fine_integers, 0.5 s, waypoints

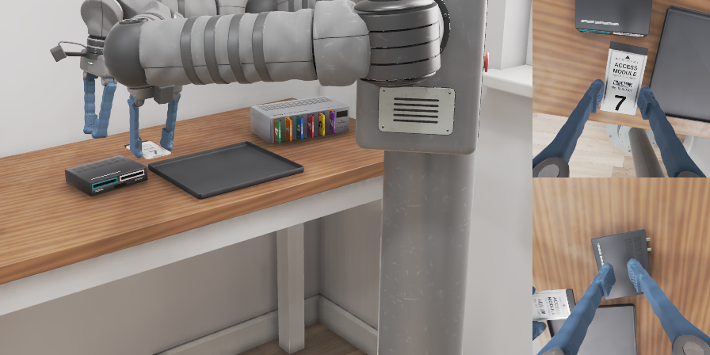R 699 -192 125, 13 13 -98, 81 -59 3, 20. L 549 -131 120, 20 -17 -97, -64 -77 0, 51. Camera -60 1302 623, 24 -91 -35, -97 -25 -2
69883,-19174,12549,-27363,-14000,-2687,1961,54931,-13082,12023,28461,-10381,3698,5074

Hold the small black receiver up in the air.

69966,-19135,11194,-27655,-14166,-1952,4000,54935,-13066,12024,28461,-10379,3702,4112
